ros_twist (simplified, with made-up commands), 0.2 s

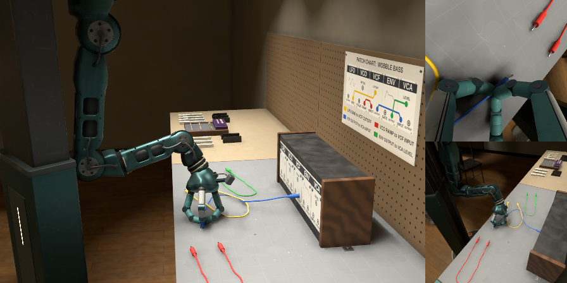R 260 -172 3, -33 -35 -88, -93 26 25, 2, tips 0 -12 135, 5 3 131, -10 6 135. Base. Camera -483 -1096 576, 62 73 -27, 76 -65 -2

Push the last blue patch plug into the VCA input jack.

twist: {linear: {x: 0.000, y: 0.002, z: 0.027}, angular: {x: 0.00, y: 0.00, z: 0.00}}
gripper: {position: 0.000}
thumb: {thumb_x: 0.000, thumb_y: 0.000, thumb_z: 0.000}
index: {index_x: 0.000, index_y: 0.000, index_z: 0.000}
middle: {middle_x: 0.000, middle_y: 0.000, middle_z: 0.000}
cmd_vel: {linear: {x: 0.000, y: 0.000}, angular: {z: 0.00}}
